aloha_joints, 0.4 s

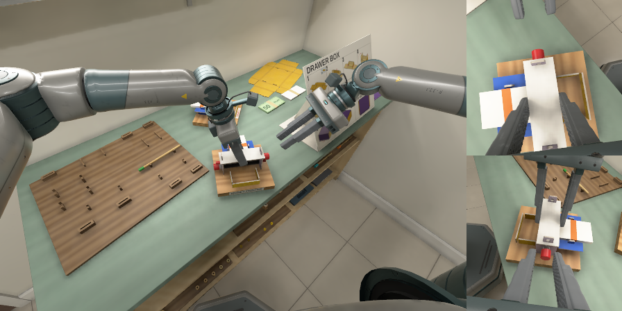R joints 84 73 -91 111 -56 56 119, 526 -275 130, 5 71 -71, 100 -7 0, 28. L joints 90 8 -97 95 -88 66 -7, 542 -149 80, -3 -30 -95, -100 7 0, 47. Torso joints 656. Base. Camera 131 -22 578, 63 -16 -76, -24 -97 0
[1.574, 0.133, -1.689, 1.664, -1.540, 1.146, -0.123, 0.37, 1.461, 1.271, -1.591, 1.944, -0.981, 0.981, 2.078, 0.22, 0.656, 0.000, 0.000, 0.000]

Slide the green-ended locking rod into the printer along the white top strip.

[1.571, 0.136, -1.687, 1.668, -1.540, 1.140, -0.123, 0.48, 1.462, 1.272, -1.591, 1.944, -0.981, 0.981, 2.078, 0.22, 0.656, 0.000, 0.000, 0.000]
